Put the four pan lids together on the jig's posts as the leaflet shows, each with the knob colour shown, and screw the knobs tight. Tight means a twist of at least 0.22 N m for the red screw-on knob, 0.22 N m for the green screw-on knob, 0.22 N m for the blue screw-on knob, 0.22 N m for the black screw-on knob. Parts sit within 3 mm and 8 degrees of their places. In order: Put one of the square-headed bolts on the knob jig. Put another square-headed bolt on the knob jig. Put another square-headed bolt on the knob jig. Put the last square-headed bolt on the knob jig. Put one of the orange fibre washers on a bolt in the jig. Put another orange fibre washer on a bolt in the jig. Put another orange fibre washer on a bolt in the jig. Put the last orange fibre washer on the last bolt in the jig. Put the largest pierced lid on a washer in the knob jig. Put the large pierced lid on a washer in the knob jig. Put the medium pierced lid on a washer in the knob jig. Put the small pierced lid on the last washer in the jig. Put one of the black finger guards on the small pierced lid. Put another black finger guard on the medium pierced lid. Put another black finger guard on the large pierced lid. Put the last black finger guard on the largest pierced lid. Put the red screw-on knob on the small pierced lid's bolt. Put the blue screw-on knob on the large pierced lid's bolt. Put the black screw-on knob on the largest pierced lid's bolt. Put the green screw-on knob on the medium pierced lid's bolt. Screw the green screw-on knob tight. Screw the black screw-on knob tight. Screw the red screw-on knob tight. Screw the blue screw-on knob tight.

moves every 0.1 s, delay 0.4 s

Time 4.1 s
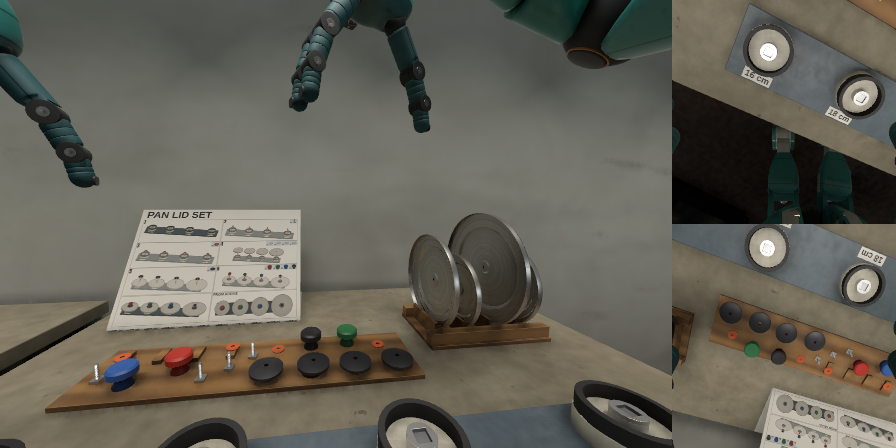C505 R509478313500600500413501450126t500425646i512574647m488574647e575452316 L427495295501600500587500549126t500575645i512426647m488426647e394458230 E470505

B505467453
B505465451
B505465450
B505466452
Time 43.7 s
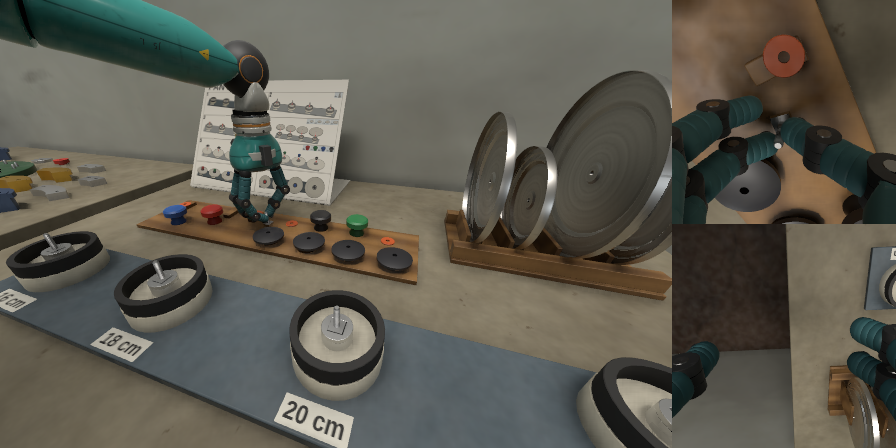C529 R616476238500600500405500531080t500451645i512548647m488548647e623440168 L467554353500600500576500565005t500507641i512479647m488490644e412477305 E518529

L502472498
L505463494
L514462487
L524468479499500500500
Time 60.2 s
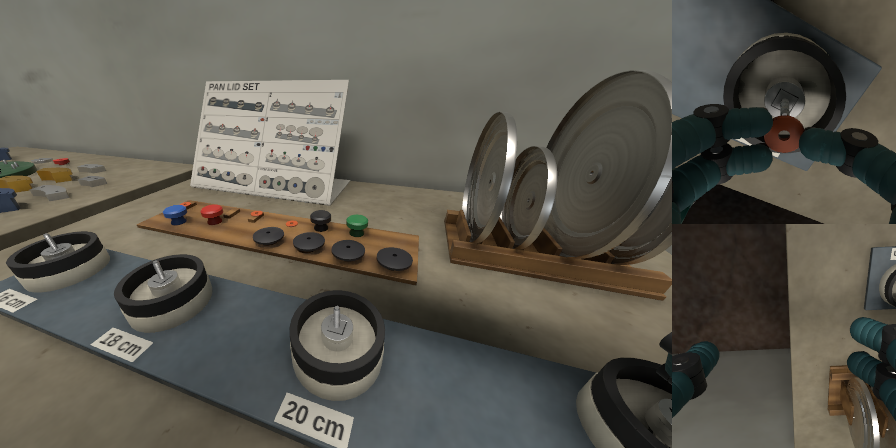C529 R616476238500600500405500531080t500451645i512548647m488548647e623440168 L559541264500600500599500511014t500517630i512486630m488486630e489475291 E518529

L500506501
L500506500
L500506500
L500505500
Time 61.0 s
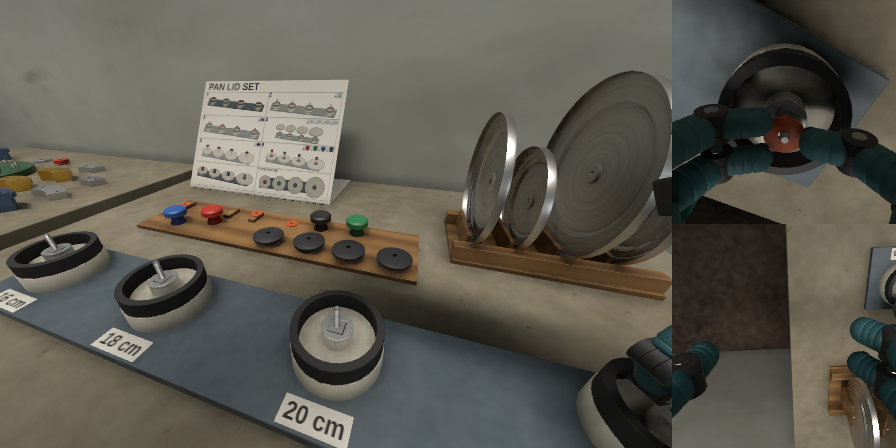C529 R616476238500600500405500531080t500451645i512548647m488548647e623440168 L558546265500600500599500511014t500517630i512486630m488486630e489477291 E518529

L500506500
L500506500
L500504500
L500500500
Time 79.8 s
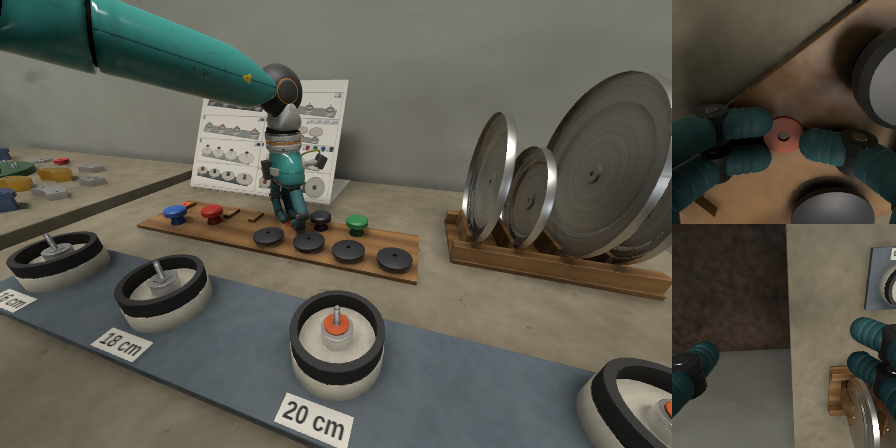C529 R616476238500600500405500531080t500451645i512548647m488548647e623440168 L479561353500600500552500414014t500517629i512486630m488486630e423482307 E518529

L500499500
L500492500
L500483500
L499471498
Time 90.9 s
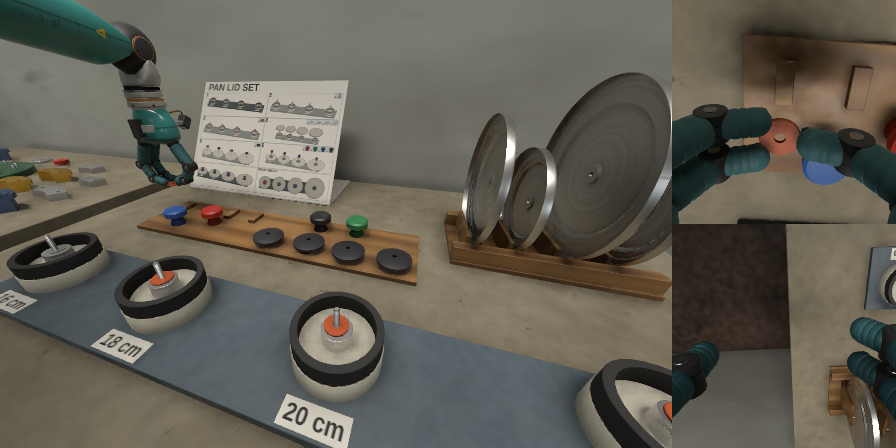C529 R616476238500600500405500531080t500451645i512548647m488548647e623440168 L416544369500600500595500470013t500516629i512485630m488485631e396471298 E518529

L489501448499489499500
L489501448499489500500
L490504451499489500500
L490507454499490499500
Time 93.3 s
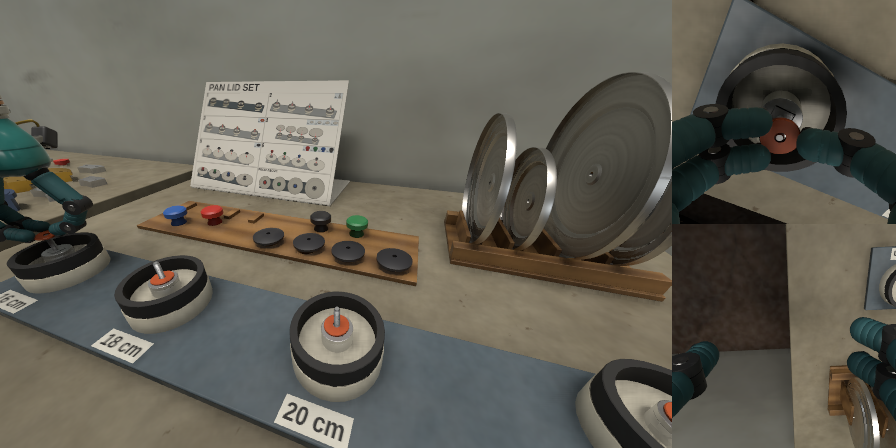C529 R616476238500600500405500531080t500451645i512548647m488548647e623440168 L404545318500600500599500510013t500516629i512486630m488485631e367450263 E518529

L500505500
L500505500
L500506500
L500505500i500502500m500503498
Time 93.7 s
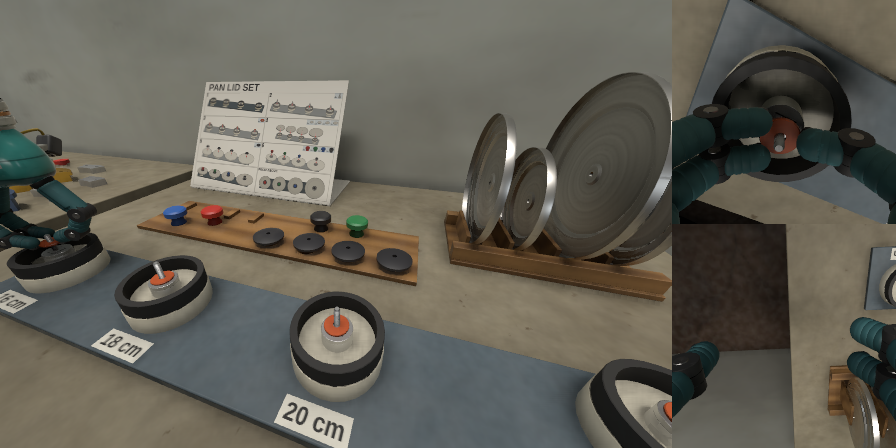C529 R616476238500600500405500531080t500451645i512548647m488548647e623440168 L404548318500600500599500511013t500516629i512486630m488485631e367451264 E518529

L500503500
L500500500
hold
hold
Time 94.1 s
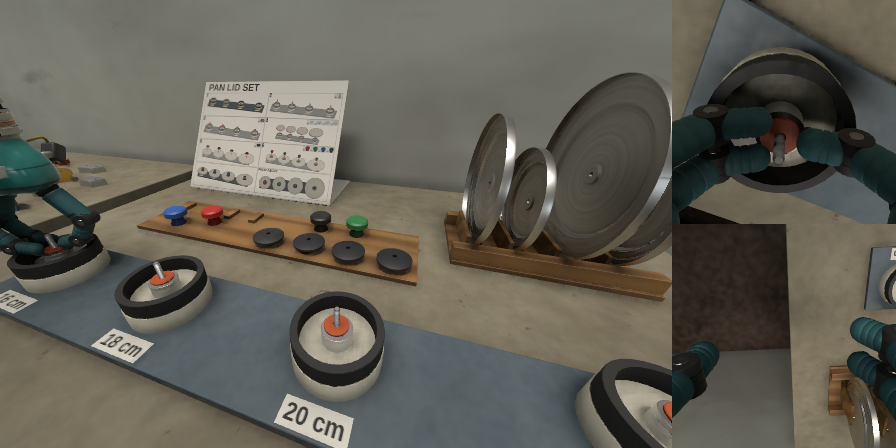C529 R616476238500600500405500531080t500451645i512548647m488548647e623440168 L404551318500600500599500510013t500516629i512486630m488485631e367452265 E518529

hold
hold
hold
hold
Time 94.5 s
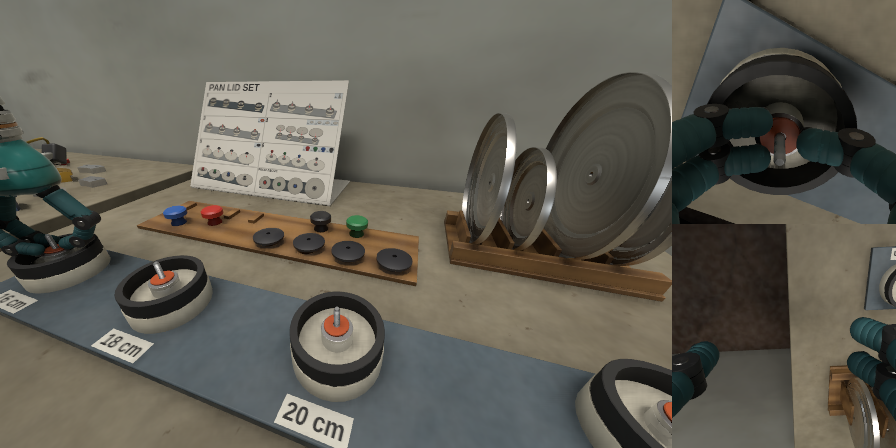C529 R616476238500600500405500531080t500451645i512548647m488548647e623440168 L404551318500600500599500510013t500516629i512486631m488485630e367452265 E518529

R498500507
R496500515 Lt500499500i500501500m500501500
R493500528500500501500 Lt500501500i500499500m500499500
R490500539 L500499500t500502500i500498500m500498500
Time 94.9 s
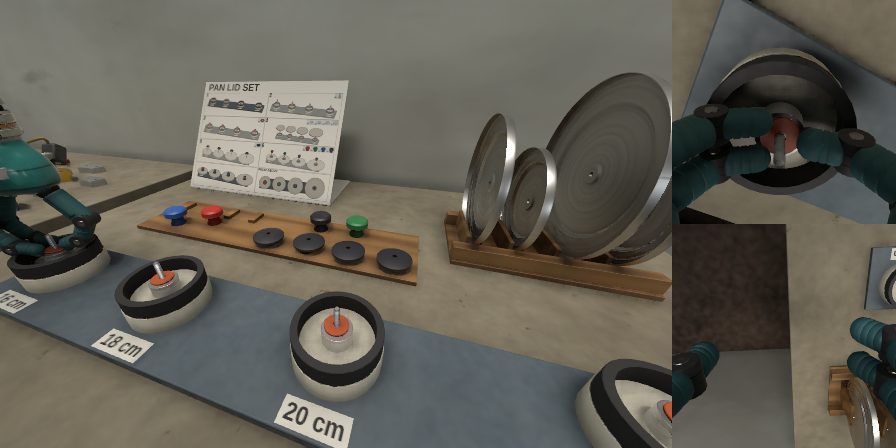C529 R616476238500600500405500531080t500451645i512548647m488548647e623440168 L404551318500600500599500510013t500516629i512486631m488485630e367452265 E518529

R487500545500501501500 L500493500t500504500i500496500m500496500
R486500548501501502500 L500485500t500505500i500494500m500494500
R487500549 L502473501500499500500t500512500i500487500m500487500
R487500548501500501500 L508463501500498500500t500517504i500480507m500480508
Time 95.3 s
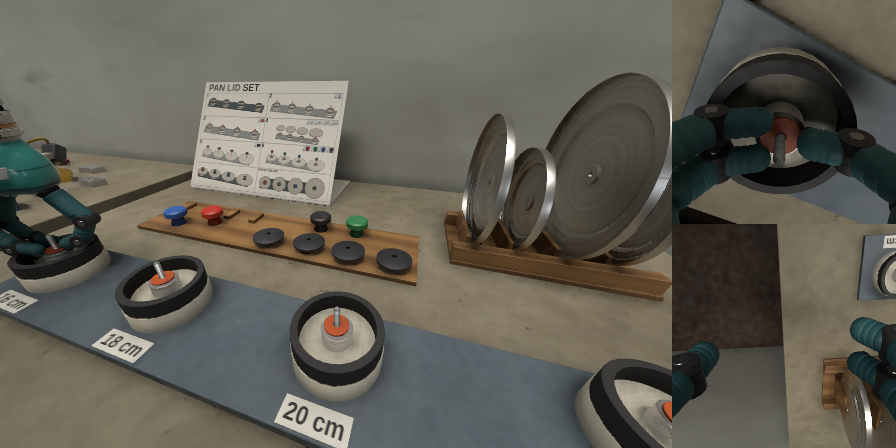C529 R614476247499600500405499531080t500451645i512548647m488548647e625440175 L404551318500600500599500510014t500516629i512486631m488485630e367452266 E518529

R486500549501500501500e492501547 L518459502499495499500t500519512i500475516m500479515
R486501549501500501500e488499546 L529461504498491498500t500522515i500480514m500479515
R486500549501500501500 L536463505498488498500
R487502549501500501500 L539465505498488499500i500495502m500494503
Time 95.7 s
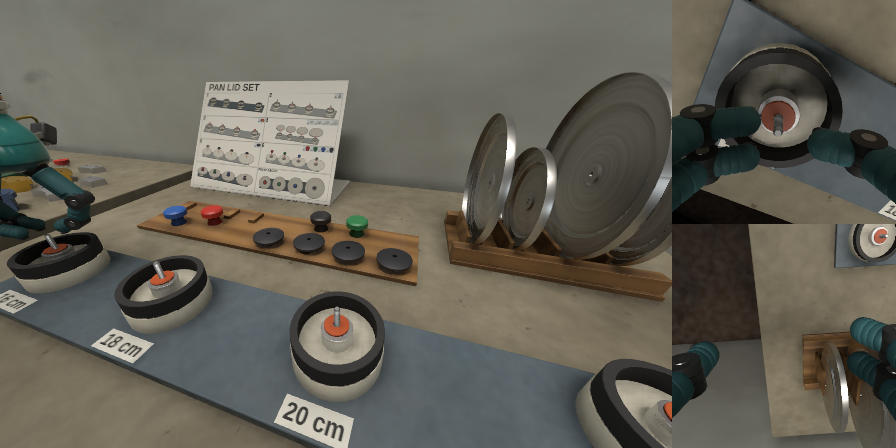C529 R608476269497600500405497532080t500451645i512548647m488548647e627443198 L405542318500600500599500512031t500524630i512477631m488476631e367449263 E518529

R487506549501501501500 L541466506498488499500
R487512547501501501500 L541467506498487498500
R488520544501500501500 L541467505498487498500
R489525539502500501500 L540468505498487498500
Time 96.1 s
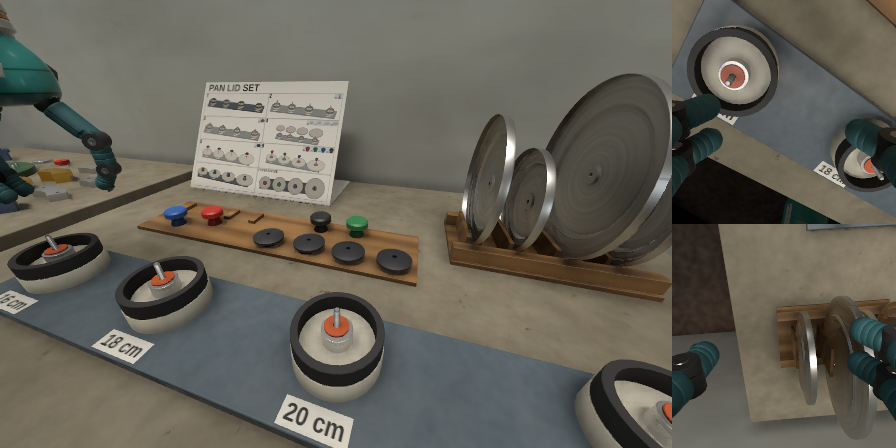C529 R602477290495600501405495532080t500451645i512548647m488548647e622443219 L418525319502600498597499526078t500548645i512454646m488453646e368448264 E518529

R492522529 L544472506498486498500
R496514518 L547480507498486498500e528503532
R498507509 L549489506498485498500
L551496506498484498500
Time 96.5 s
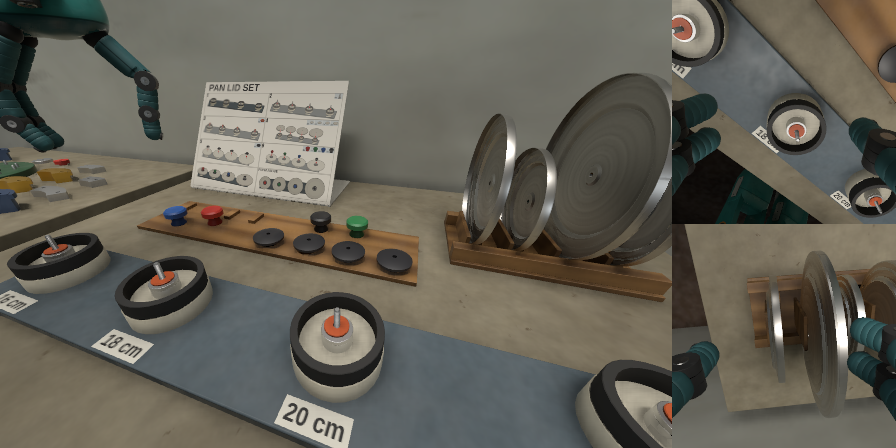C529 R597483311493600501406493532080t500451645i512548647m488548647e613446238 L436510321504600496590498544080t500549645i512452646m488452647e374451275 E518529

L550500507497484498500
R500499500500500501500 L551500507498484498500
L551500507498484498500
R500500500500500500500 L551500507498484498500
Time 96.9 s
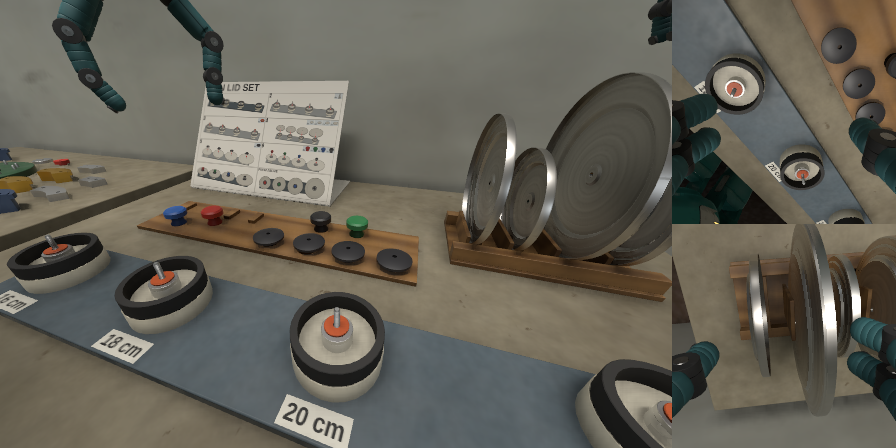C529 R595488318493600503406493532080t500451645i512548647m488548647e608449245 L457502324508600495578497563080t500549645i512452646m488452647e386453288 E518529

L551500507498484498500
L550501507498484498500
L550500507499484498500
L551500507499484497500
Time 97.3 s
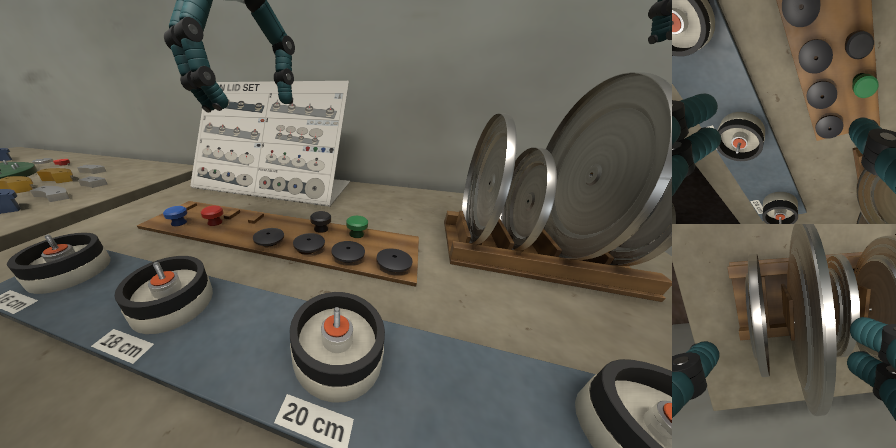C529 R595488318492600502406492533080t500451645i512548647m488548647e608449245 L479502327511599493560499580080t500549645i512452646m488452647e402456300 E518529

L549500506498485497500
L544500505498486498500
L532500504499490499500
L520500503500494499500
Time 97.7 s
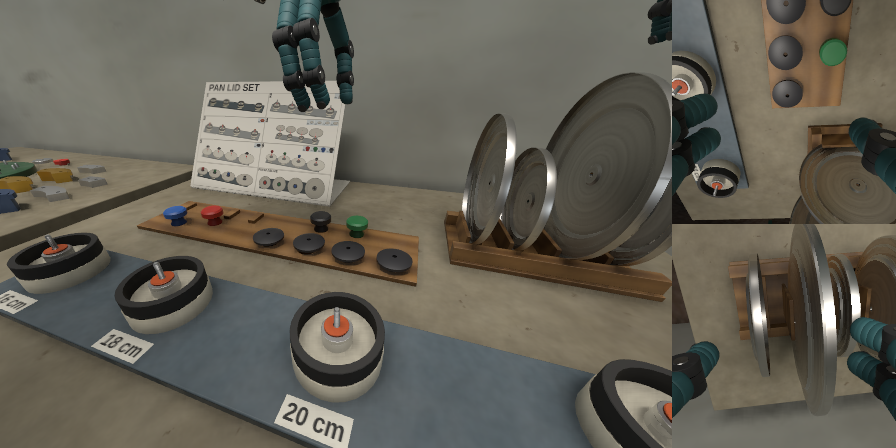C529 R595488318493600503406492533080t500451645i512548647m488548647e608449245 L502502329515599493539500592080t500549645i512452646m488452647e421458307 E518529

L509500502
hold
hold
hold
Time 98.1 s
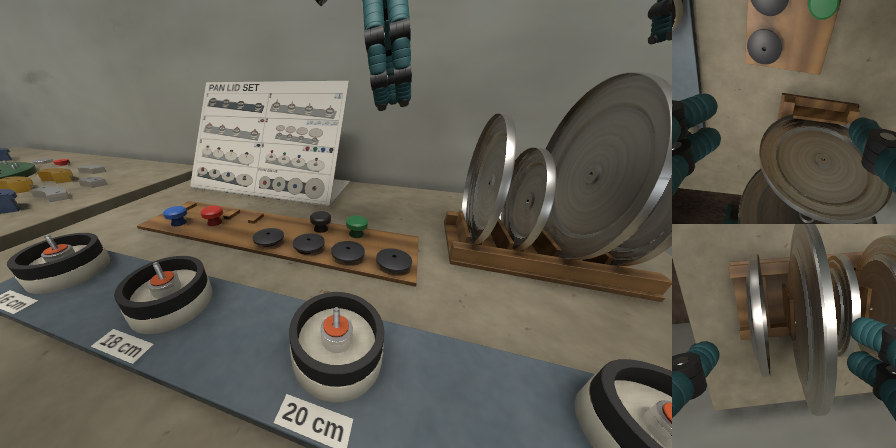C529 R595488318493600503406492533080t500451645i512548647m488548647e607449245 L519503331518598493522502598080t500549645i512452646m488452647e438458309 E518529

Lt500501501i500498501m500498501
L500500500500499500500t500508502i500492502m500492501
Lt500514502i500484501m500486501
L500500500500500500500t500521500i500482501m500478500
Lt500518499i500482499m500484500
Lm500488498
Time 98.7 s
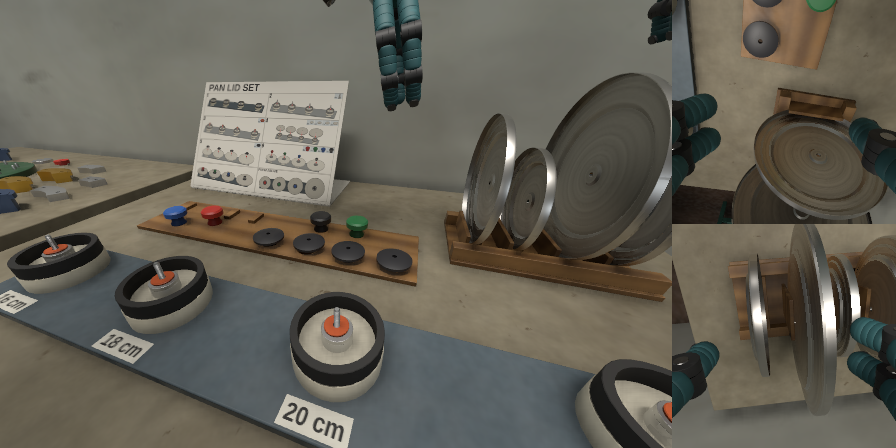C529 R595488318493600503406492533080t500451645i512548647m488548647e608449245 L520502332519598494521502598081t500549645i512452646m488452647e440458309 E518529

Lt500506499m500495499
Lt500502499
hold
Rt500522500i500498500m500498500
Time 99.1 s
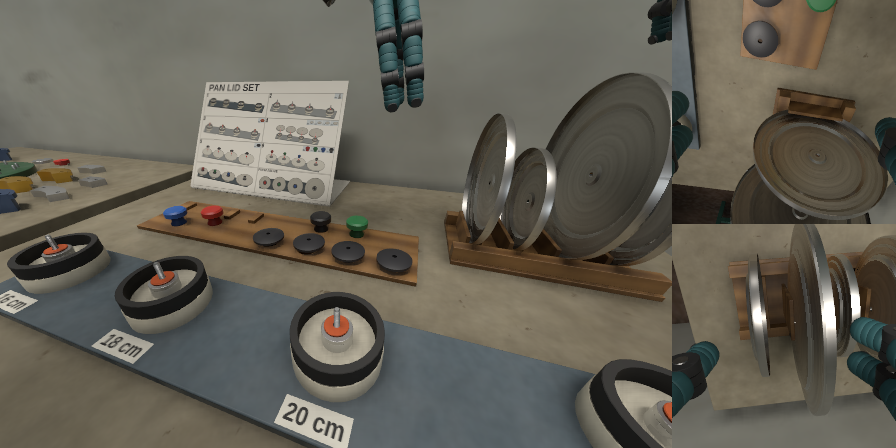C529 R595488318493600503406492533080t500451645i512548647m488548647e608449245 L520502332519598494520502598121t500570647i512432648m488431648e440458309 E518529

Rt500517502
Rt500516502
Rt500514501
Rt500516500
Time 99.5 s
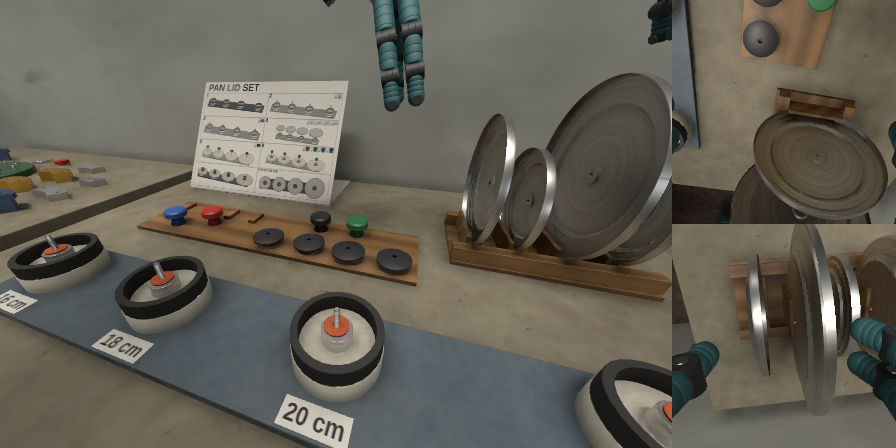C529 R595488318493600503406492533080t500451645i512548647m488548647e608449245 L520502332519598494520502598126t500575646i512426647m488426647e440458309 E518529

Rt500517499
Rt500515498
hold
hold
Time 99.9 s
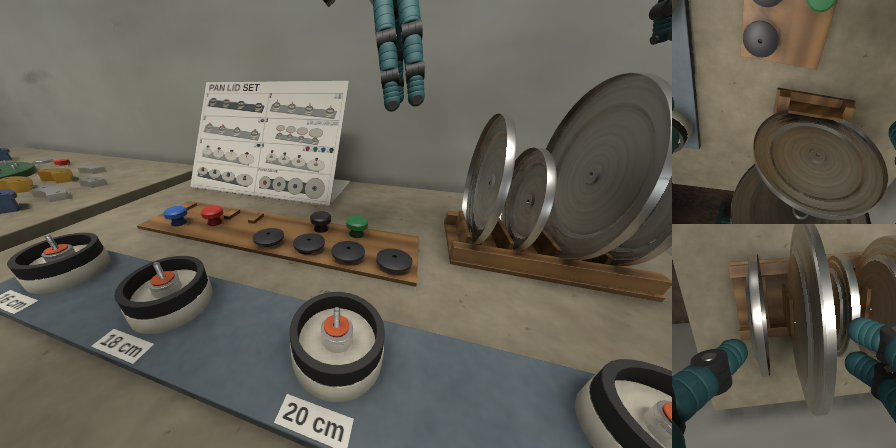C529 R595488318493600503406492533059t500470647i512546647m488546647e608449245 L520502332519598494520502598126t500575645i512426647m488426647e440458309 E518529

hold
hold
E492497
E468489
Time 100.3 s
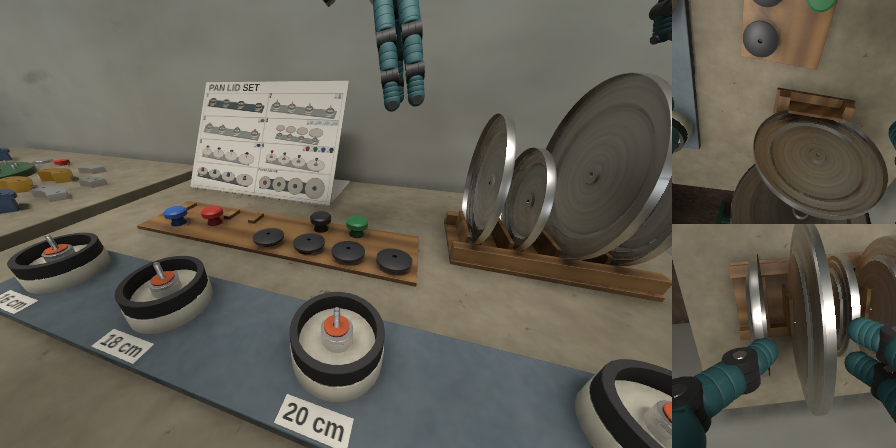C529 R595488318493600503406492533040t500489646i512546647m488546647e608449245 L520502332519598494520502598126t500575645i512426647m488426647e440458309 E518529

E436477
E405466
E385458
E383457
E398463
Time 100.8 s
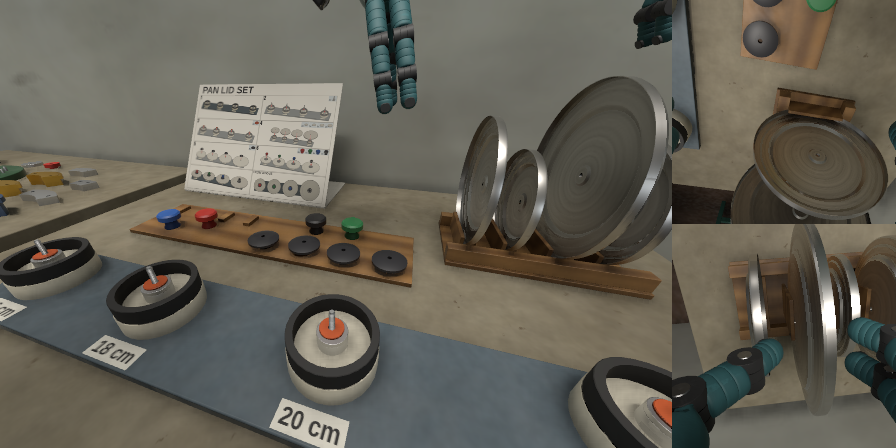C528 R591489321493600502405492529038t500491646i512546647m488546647e607450249 L516503332519598495516502599126t500575645i512426647m488426647e437458306 E516528

E430475
hold
hold
hold
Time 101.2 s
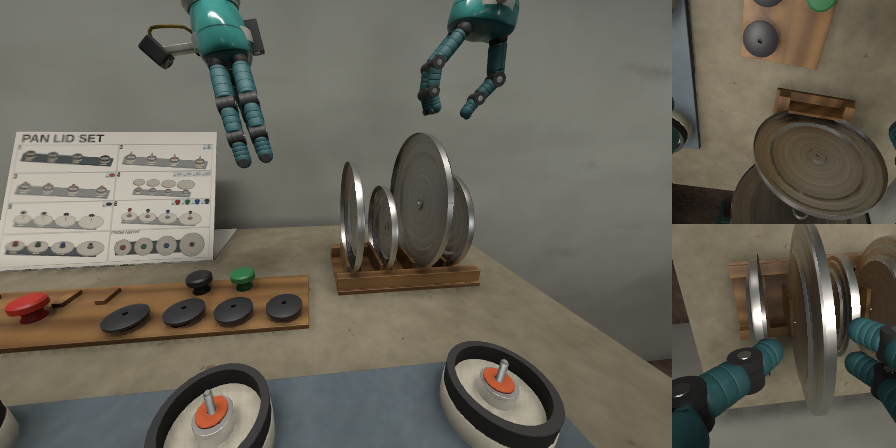C519 R541493351492600499401492485038t500491646i512546647m488546647e586454293 L468507329520598504472502596126t500575645i512426647m488426647e408462271 E490519

hold
hold
hold
hold
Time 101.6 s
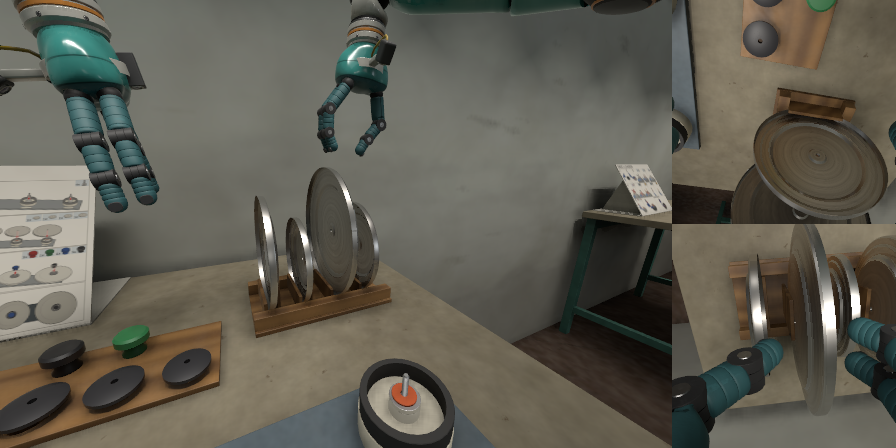C514 R509495358493600497408492462038t500491646i512546647m488546647e567456312 L444509319518598508450502586126t500575645i512426647m488426647e399464248 E476514

B504502500
B513507500
B520511500
B519510500
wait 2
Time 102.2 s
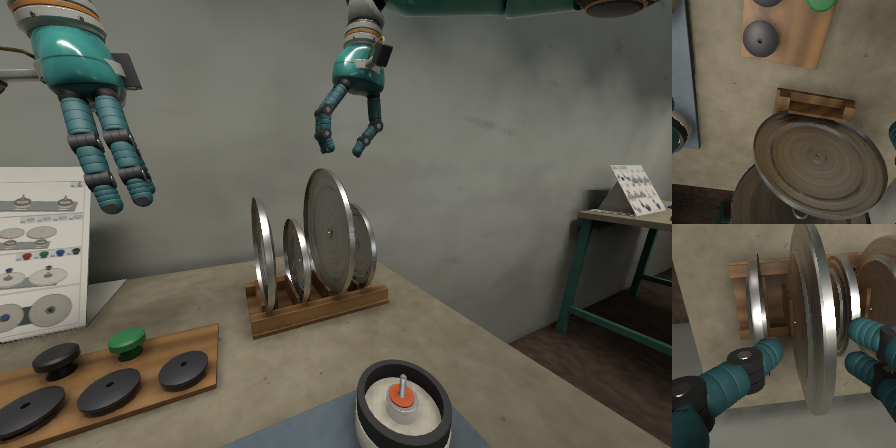C514 R509495358493600497408492461038t500491646i512546647m488546647e566456312 L444509318518598509449502586126t500575645i512426647m488426647e399464248 E476514

hold
hold
hold
hold
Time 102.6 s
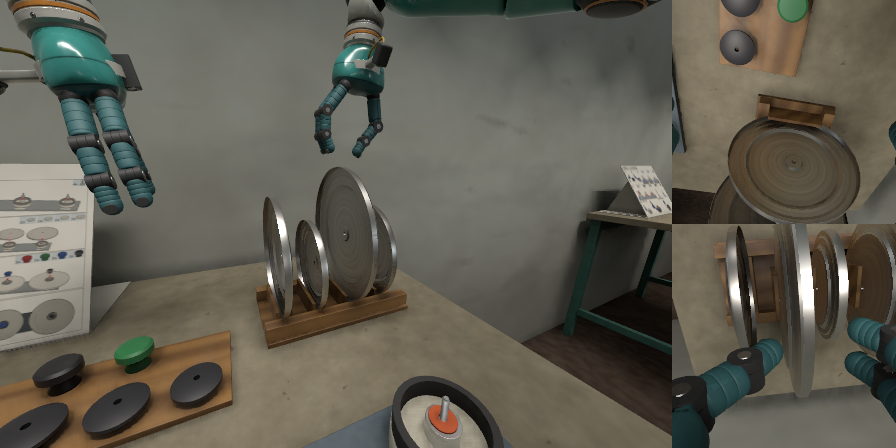C514 R509496358494600497408493461038t500491646i512546647m488546647e568456311 L444510318519598508449503586126t500575645i512426647m488426647e400464247 E476514

hold
hold
hold
L499501500
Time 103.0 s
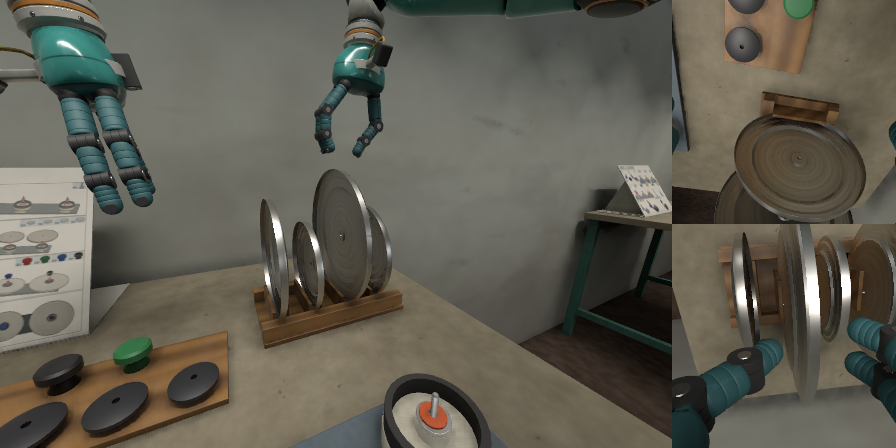C514 R509495358493600497408492461038t500491646i512546647m488546647e567456312 L444509318518598509449502586126t500575645i512426647m488426647e399464248 E476514

R500503501 L500500501
R501511503 L500499500
R502520504
R501526503
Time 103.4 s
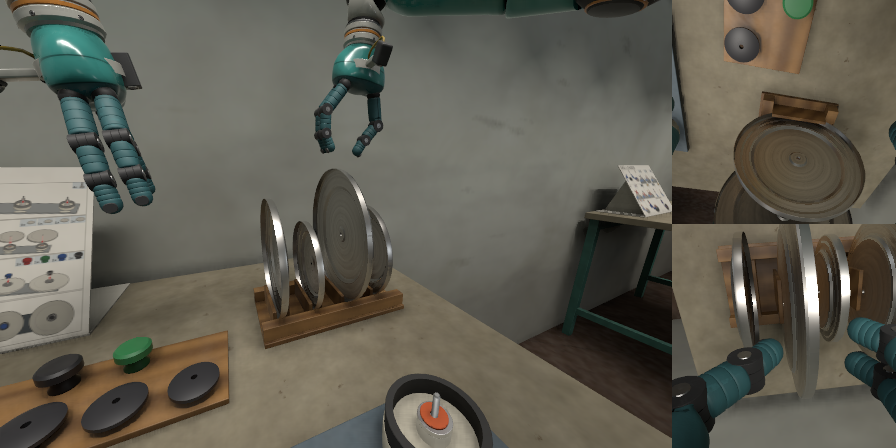C514 R509495358493600497408492461038t500491646i512546647m488546647e567456312 L444509318518598509449502586126t500575645i512426647m488426647e399464248 E476514

R500526502
R500525501
R501522500
R504516501
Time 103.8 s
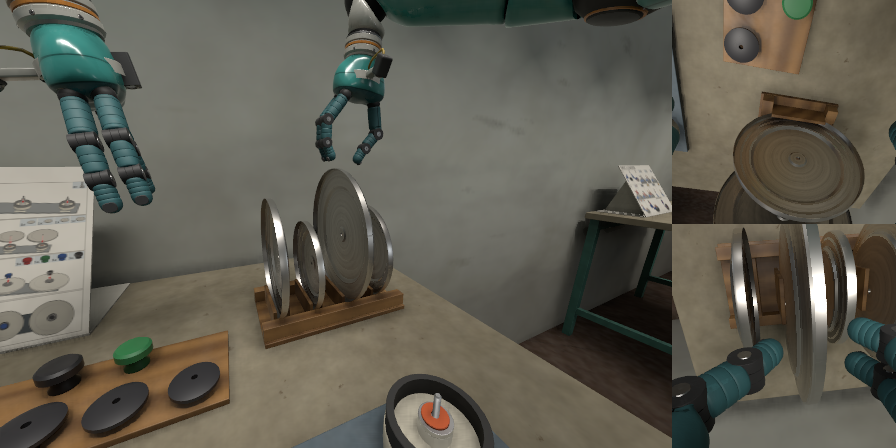C514 R509500359493600497408492461038t500491646i512546647m488546647e567458312 L444509318518598509449502586126t500575645i512426647m488426647e399464248 E476514

R505510502
R503505502
hold
hold
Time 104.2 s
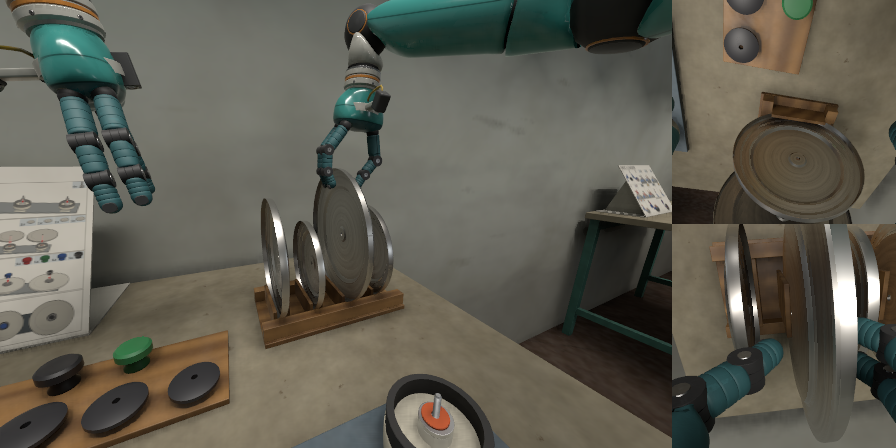C514 R509510359493600497408492461038t500491646i512546647m488546647e569464313 L444509318518598509449502586126t500575645i512426647m488426647e399464247 E476514

Rt500504498i500497500m500497500
Rt500522486i500484500m500484500
Rt500525483
Rt500524481i500485500m500485500
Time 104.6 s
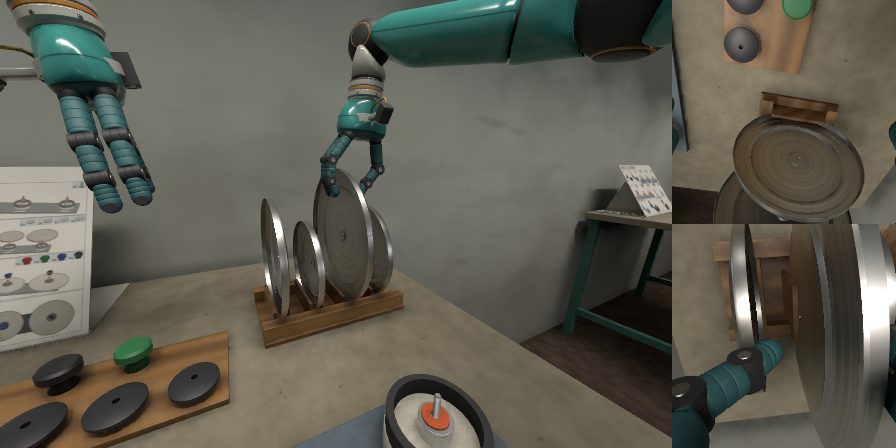C514 R511513360493600497408492461038t500491646i512546647m488546647e570465313 L444509318518598509449502586126t500575645i512426647m488426647e399464247 E476514

Rt500517482i500486499m500486499
R501500500i500486499m500486499
Rt500507486i500485498m500486498
Rt500509485i500484497m500486498
